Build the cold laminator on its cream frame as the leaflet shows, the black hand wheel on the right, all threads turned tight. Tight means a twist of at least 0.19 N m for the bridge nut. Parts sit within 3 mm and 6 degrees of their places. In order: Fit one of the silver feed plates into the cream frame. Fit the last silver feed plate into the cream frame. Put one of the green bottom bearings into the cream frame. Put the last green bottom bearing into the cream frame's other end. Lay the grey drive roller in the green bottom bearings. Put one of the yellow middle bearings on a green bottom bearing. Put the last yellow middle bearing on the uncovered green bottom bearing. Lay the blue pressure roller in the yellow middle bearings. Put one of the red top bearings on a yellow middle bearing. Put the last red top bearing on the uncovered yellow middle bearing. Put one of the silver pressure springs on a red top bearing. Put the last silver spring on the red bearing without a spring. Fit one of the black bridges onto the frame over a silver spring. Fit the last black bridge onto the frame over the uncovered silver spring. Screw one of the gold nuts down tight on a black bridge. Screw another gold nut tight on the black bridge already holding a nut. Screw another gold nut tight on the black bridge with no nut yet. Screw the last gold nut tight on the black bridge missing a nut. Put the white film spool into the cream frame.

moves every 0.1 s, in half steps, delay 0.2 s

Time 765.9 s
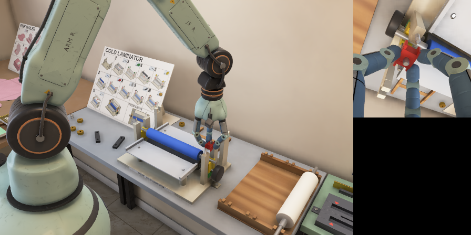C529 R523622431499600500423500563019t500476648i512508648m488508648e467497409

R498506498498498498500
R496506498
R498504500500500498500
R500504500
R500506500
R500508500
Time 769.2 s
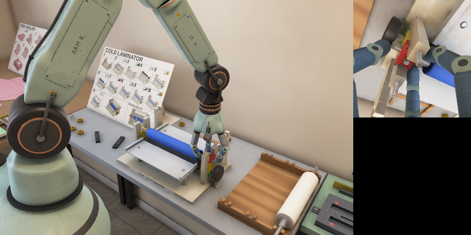C529 R523633430501600499422501563036t500461648i517512648m484511648e473501412

hold
R500490500
R500476500m500498499
R498456500m499498498
R496440502500502500500m497499498
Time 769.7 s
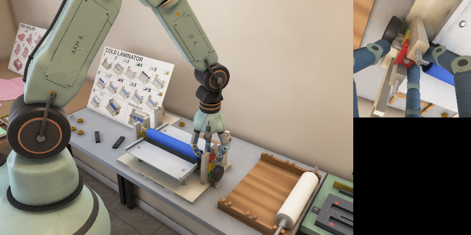C529 R523630430501600499422501563034t500461648i517511648m487510648e471500411

R487432509500508500500t500501499i500499499m496502499
R471432518500516500500t500502499i501499499
R452440531500526500500
R435452542500534502500t500502500m498501500
R415466555500544502500
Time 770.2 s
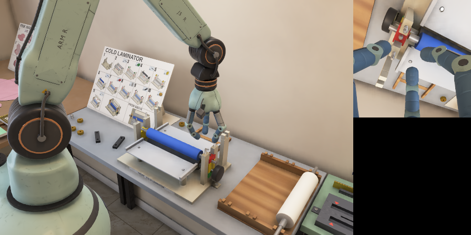C529 R517613434501600499431502572035t500463647i518510647m483510647e457493407

R404480562500550500500
R396490567502556500500
R396500565502556502500
R396508565502556502500
R394516567502556502500
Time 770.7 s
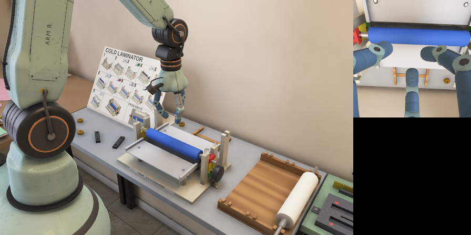C529 R491608450502600498471502596035t500464647i518511647m482511647e444488405

R394520567502556502500
R396522567502554502500
R396526567502554504500
R398530567502554504500
R398532565502554502500
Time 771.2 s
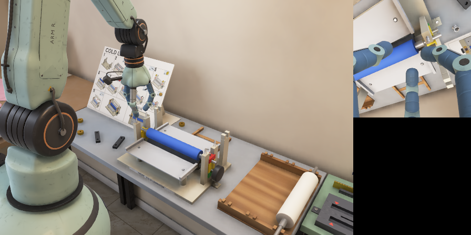C529 R460614470501600498528502596035t500464647i518511647m482511647e441489411

R398532565502554502500
R396534565502554502500
R398538565502554502500
R398540565502554502500
R398540565502554502500
